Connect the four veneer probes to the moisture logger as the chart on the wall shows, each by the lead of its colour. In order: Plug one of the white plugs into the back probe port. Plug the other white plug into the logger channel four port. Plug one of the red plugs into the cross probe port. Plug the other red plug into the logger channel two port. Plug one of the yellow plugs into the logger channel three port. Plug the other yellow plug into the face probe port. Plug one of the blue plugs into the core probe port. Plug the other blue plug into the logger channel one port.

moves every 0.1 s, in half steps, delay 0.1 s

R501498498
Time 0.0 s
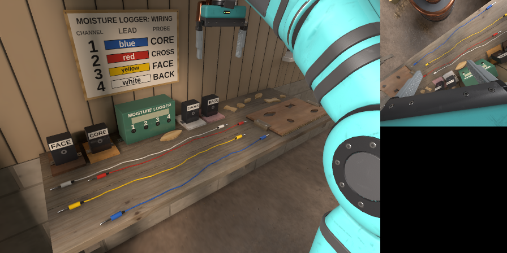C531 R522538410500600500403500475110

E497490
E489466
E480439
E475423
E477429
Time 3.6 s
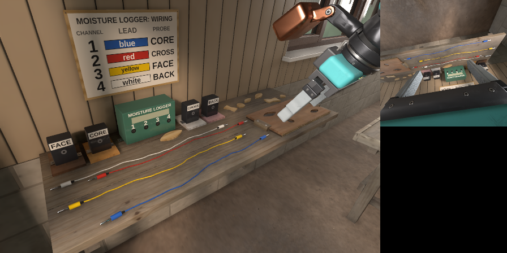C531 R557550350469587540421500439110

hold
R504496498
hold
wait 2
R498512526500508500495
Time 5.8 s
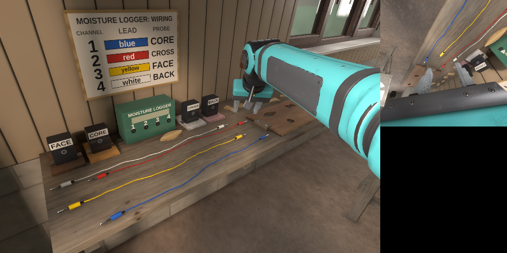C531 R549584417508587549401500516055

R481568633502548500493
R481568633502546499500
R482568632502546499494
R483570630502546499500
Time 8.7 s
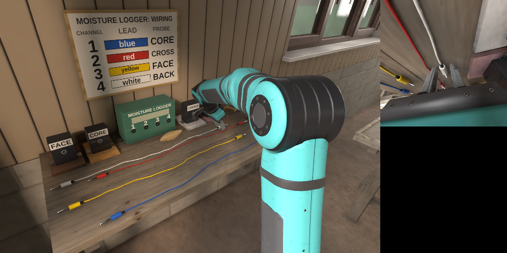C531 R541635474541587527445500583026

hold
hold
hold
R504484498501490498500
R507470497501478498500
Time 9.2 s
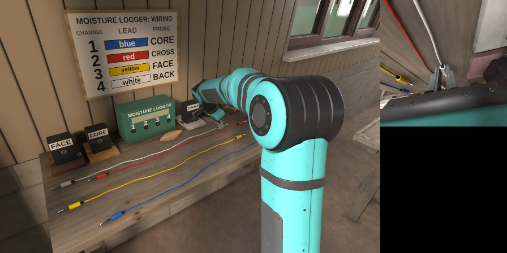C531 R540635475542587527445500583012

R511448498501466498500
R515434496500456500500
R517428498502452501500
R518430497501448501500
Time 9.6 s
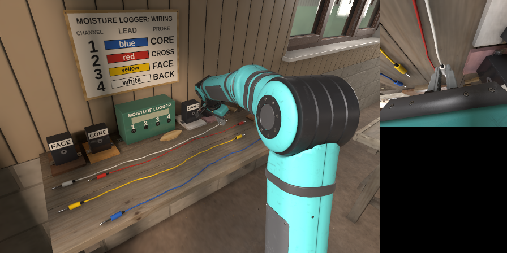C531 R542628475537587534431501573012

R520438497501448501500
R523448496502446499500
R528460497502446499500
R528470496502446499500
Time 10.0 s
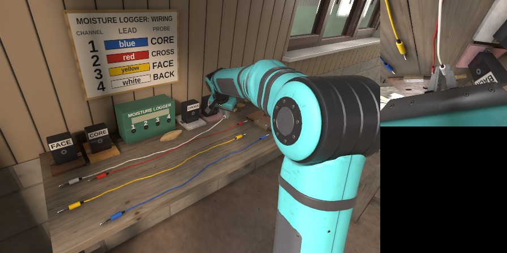C531 R545619474526587543414500551012

R530478497501448502500
R528484498501448502500
R520490503501450502500
R511496507502452499500
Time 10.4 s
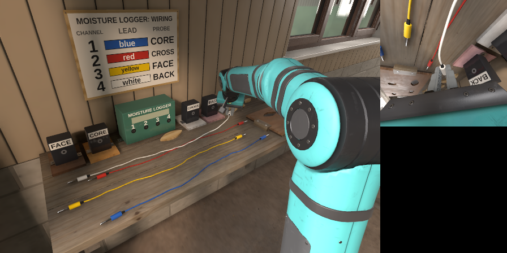C531 R549616474513587548403500525012

R501500512502454500500
R492504515502456500500
R488506519500456500500
R483508521500456500500
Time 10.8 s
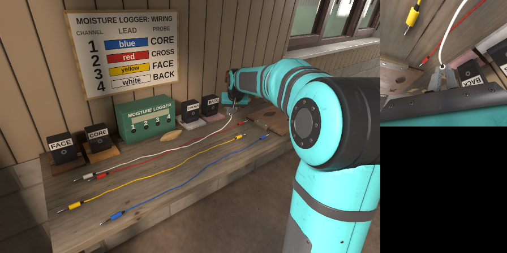C531 R550617476501586551400501501012

R482510522500456500500
R480510522500456502500
R481510522500458502500
R482508521500458502500
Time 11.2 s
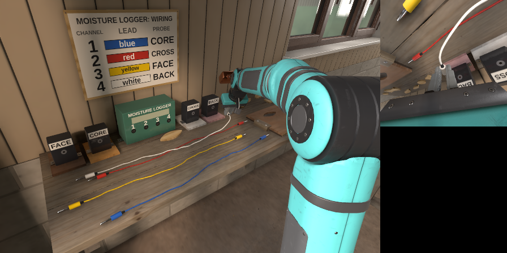C531 R547619480489586549403501477012

R480510522500458500500
R481510521502458501500
R480508524502458501500
R480508526502462501500
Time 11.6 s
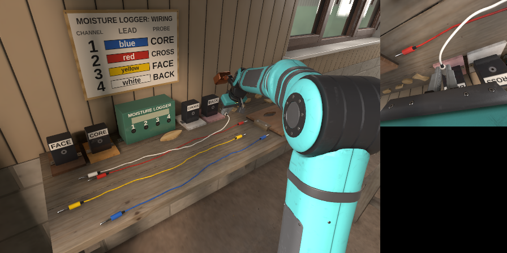C531 R544620483479586545410501456012

R478506529499472502500
R477502528
R483500520
hold
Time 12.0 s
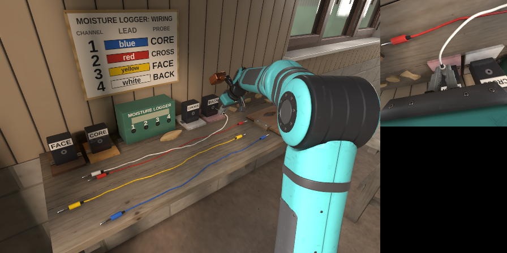C531 R541622488472586541417500444012

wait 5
R497496498
hold
hold
R491496506
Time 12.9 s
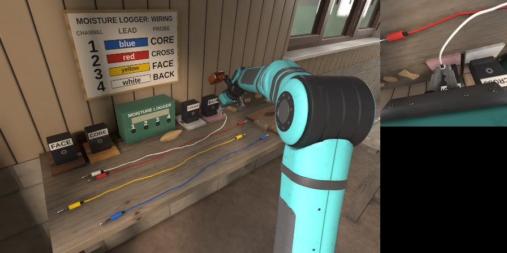C531 R540622489471586541417500444012

R487496513503498499500
R481496521
R481498524
R480496525
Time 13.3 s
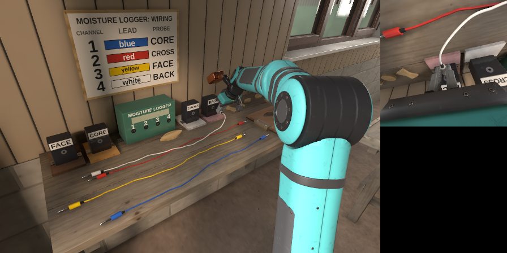C531 R539622491471586542418500443012

R477496526
R477496526
R477496526
R477498526
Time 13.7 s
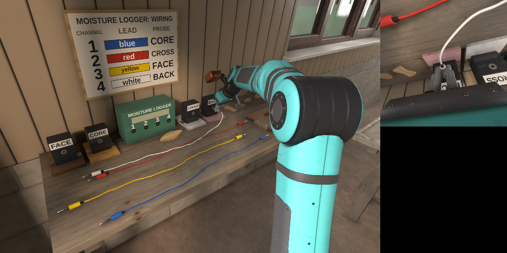C531 R536622495472586542418501443013

R477498526
R481498521
R486498513502500501500
hold
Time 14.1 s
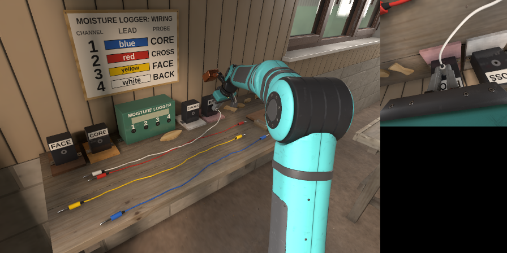C531 R534622498472587541418500443013

hold
hold
R493496503
R498496496
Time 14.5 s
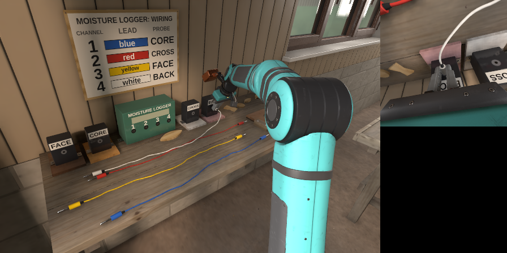C531 R534622498473587541418500443013

R499496494
R499496494
hold
hold
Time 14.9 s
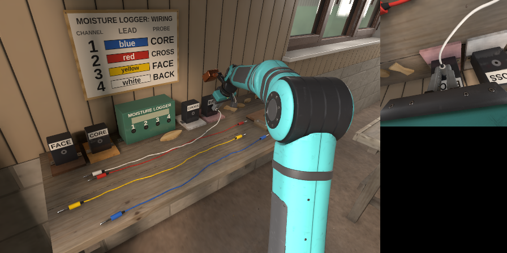C531 R534622498472586542417501444013

R498494496502498501518
hold
hold
R499496497
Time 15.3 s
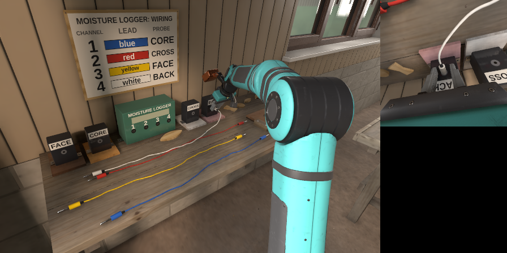C531 R534621497472586542418501443031

hold
hold
R504470488
R504444473500496500500
R483428447500486500500
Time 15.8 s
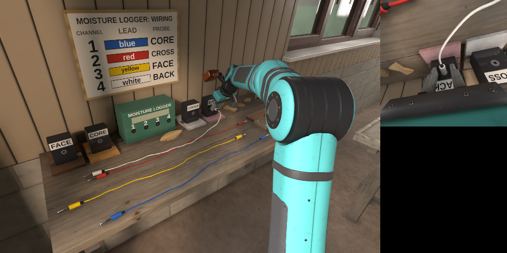C531 R534621497471586542418501443031

R455432422500474500500
R420454405500466500500
R399476399500460500500
R385494394497456500500
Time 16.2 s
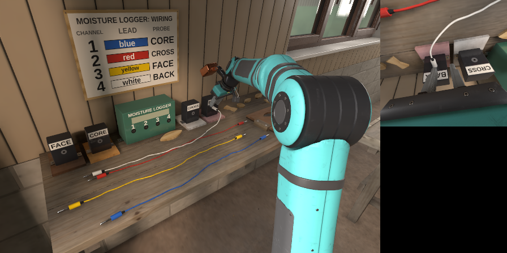C531 R530611488467586540424501435031

R380502394497454500500
R380504393497454500500
R379506392498454501500
R381504392498454501500
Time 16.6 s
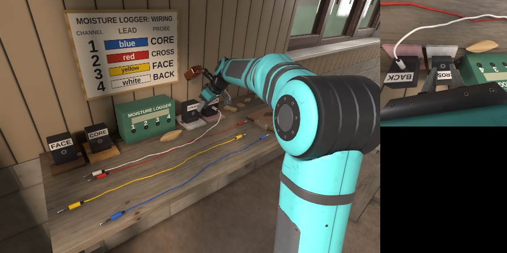C531 R512611472460586530441501419031

R380506392498454501500
R380506393498454501500
R380506392498454501500
R379506392498454501500
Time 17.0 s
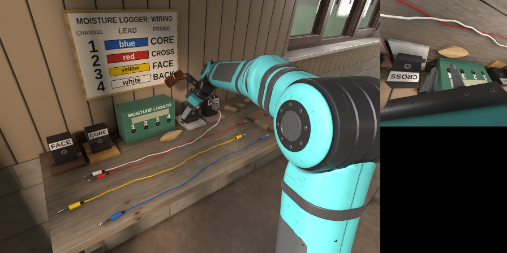C531 R494612456454586520462501408031

R380504391498454501500
R380504392498454501500
R382506393498454500500
R382506393498454500500
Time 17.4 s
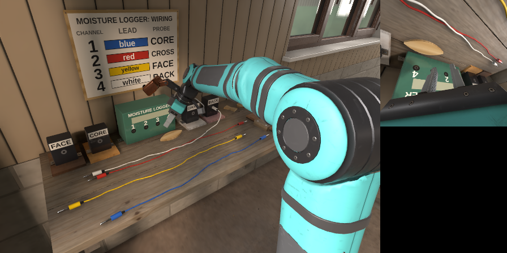C531 R476613440451587508485501401031

R381506393498454500500
R380504392498454502500
R381506393498454502500
R383506391498454502500
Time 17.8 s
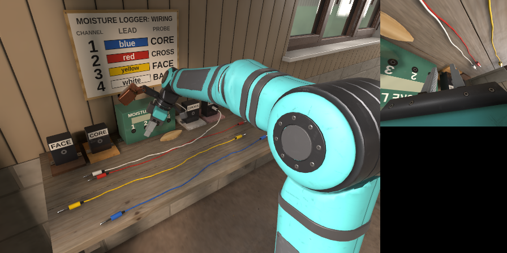C531 R458614424451587496509500400031

R383508392500454500500
R383512394500454500500
R387520397500456500500
R399530406497458501500
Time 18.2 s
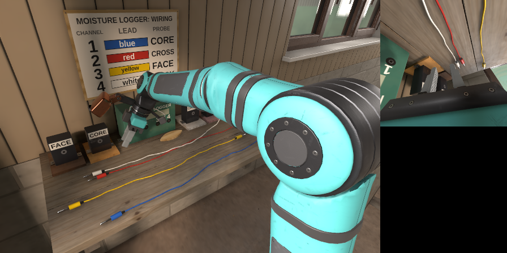C531 R440616408453587484532500405031

R415538418497462501500
R437536437497470501500
R457530457499480502500
R476520474499488502500
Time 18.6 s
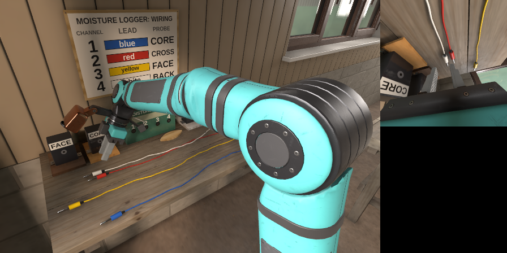C531 R426621395458587475551500414031

hold
hold
hold
hold
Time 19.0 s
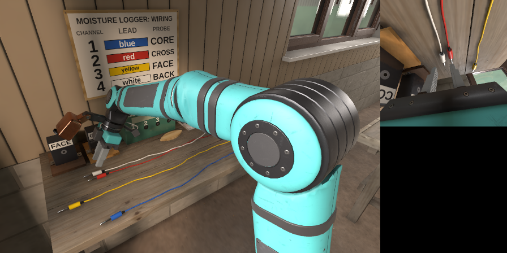C531 R423624392459587472555500417031

hold
hold
R503496499
R506496499
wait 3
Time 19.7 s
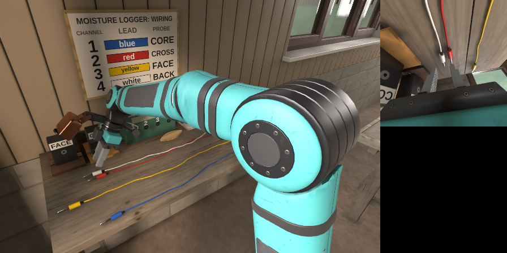C531 R423624392458586472556500417031

hold
R495522497500504500492
R490546493500508500500
R490562493500510500500
R493556496
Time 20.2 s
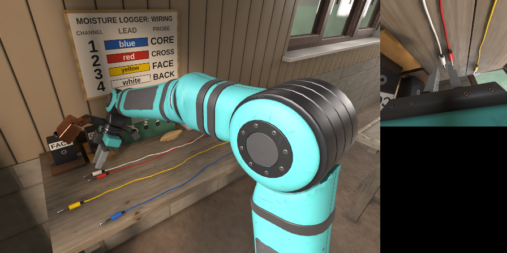C531 R422628392458587473554499416023

R499536497
hold
R501516498503500499478
hold
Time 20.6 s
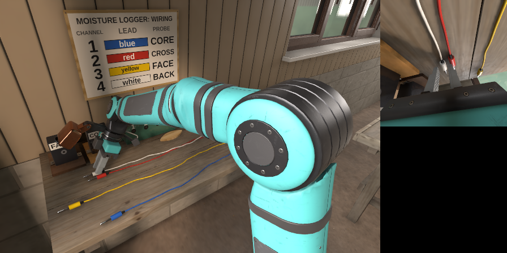C531 R421632391457586473552499414020

R501512498503500499500
hold
hold
hold
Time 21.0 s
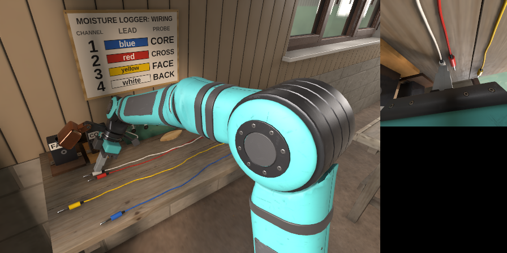C531 R421632392457586474552500414000

R501516498501500498531
hold
hold
hold
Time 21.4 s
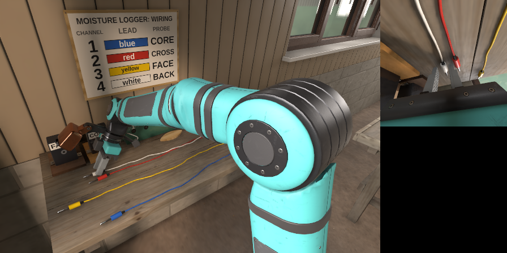C531 R421634392457587474552500414031

hold
hold
hold
R501470498
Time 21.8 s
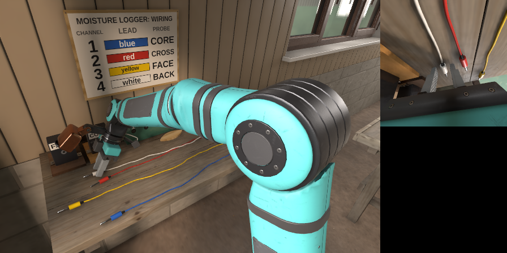C531 R421634391457587474552500414031

R502446497
R502432497
R503436495
R502456497
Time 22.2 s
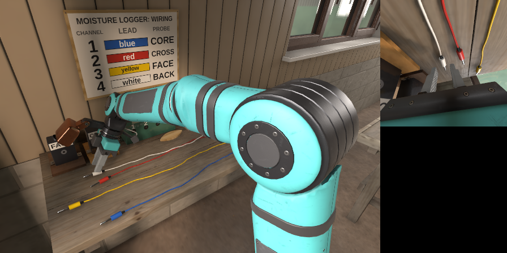C531 R421627391457587475552500414031

hold
hold
hold
hold
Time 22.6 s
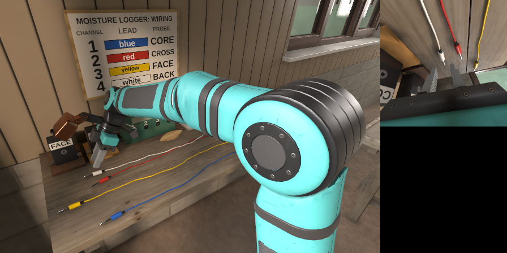C531 R421624391457587475552500414031

R501516498
R499534497
R499552497
R499556497
R501546498497500501500
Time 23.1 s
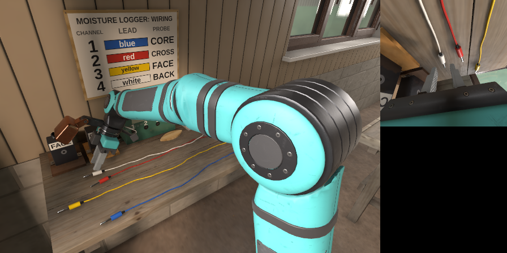C531 R421628391457587475552500414031

R501534498
R503520499
hold
hold
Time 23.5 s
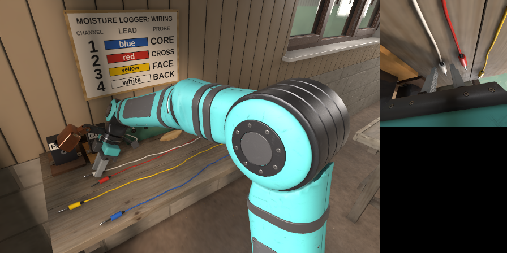C531 R421634391457586473552499414031

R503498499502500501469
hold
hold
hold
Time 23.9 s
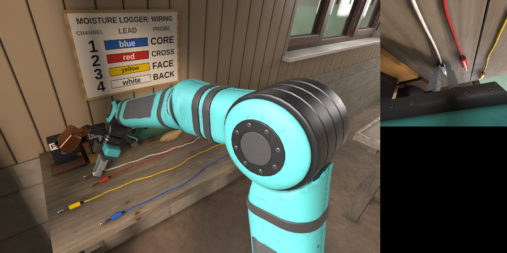C531 R421635391457586474552500414013

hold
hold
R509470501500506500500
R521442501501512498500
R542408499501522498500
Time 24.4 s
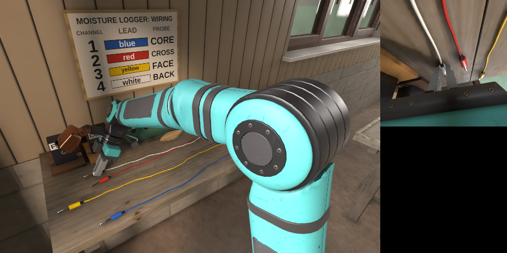C531 R421634391457586474551500414012

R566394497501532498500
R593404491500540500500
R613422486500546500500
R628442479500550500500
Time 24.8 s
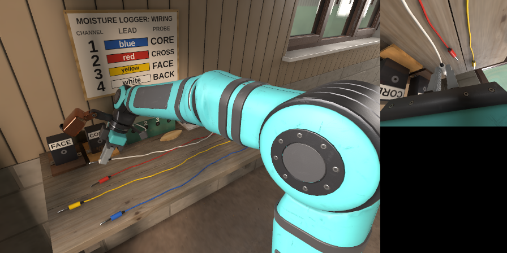C531 R431619391454587482536500407014

R635456477500552500500
R638466482500552500500
R639474489500552498500
R636480505502552498500
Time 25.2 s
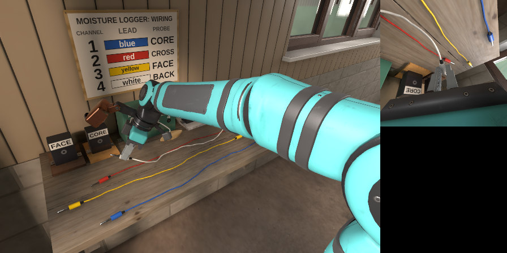C531 R451613388450586495509499400012

R635484520502552498500
R634490535502552498500
R634494548500552498500
R632496557500552498500
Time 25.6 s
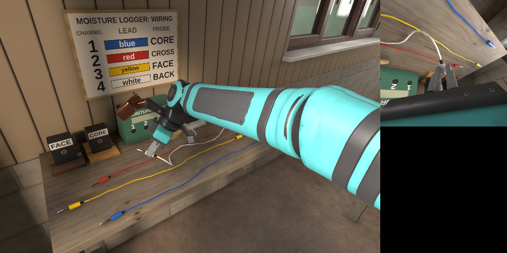C531 R474610392451586510479499402012

R631498563502554498500
R626500567501554498500
R616502572502554499500
R598504585502552499500
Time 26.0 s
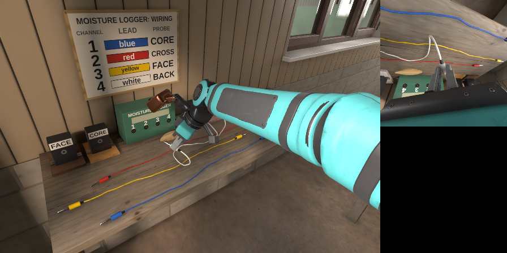C531 R491610400455587521455499411012

R576510598502552499500
R541516614501550497500
R509522627500548497500
R479528636502544499500
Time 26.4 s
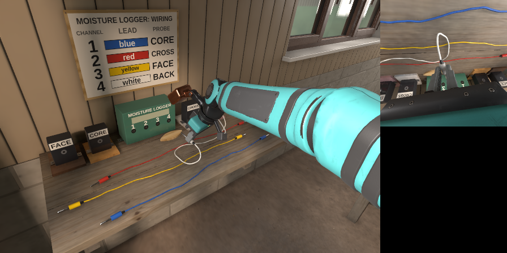C531 R502612415462587532433499426012

R459532636501540499500
R446534630503530500500
R440532619503520500500
R438530606503512500500
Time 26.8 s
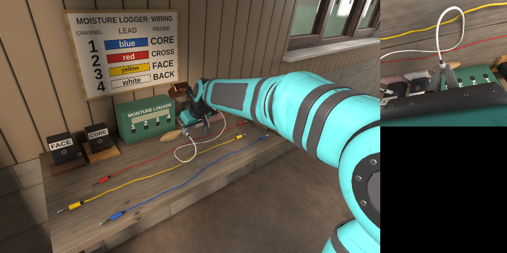C531 R497617435470587539419499441012

R441526593
R450520572
R462510552
R477502530
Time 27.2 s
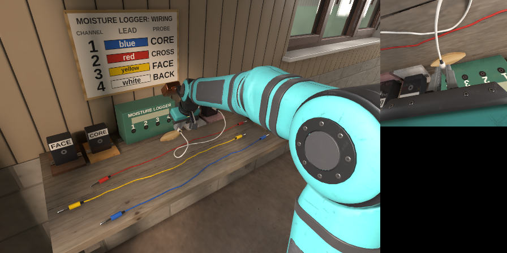C531 R488621449472587541417500444012

hold
hold
hold
R500498500
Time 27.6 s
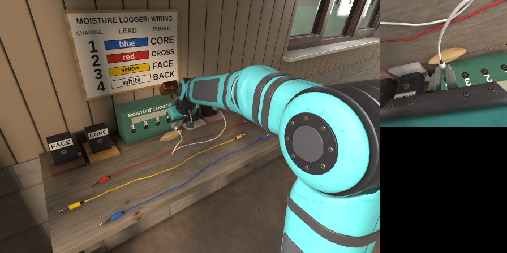C531 R486622452472587541417500444012

hold
R503498495
R514498476497506498500
R526498450495512497500
R543502418488522492500
R553506396485528490500
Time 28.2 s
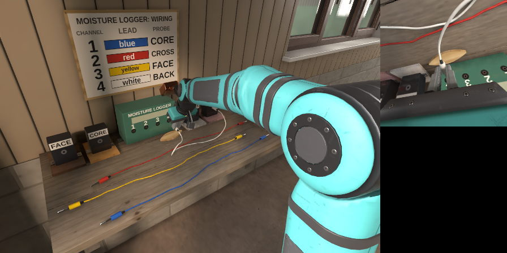C531 R488622450473587541416500446012

R555516390477534488500
R552522398475536488500
R543526414474534489500
R535524430476530490500
